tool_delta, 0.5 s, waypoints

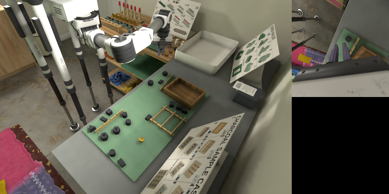R 103 572 921, 0 100 0, 100 0 -1, 13. Base. Camera 1526, 1 72 69, 100 -2 0

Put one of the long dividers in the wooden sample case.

R367546584500500564500 B500500500
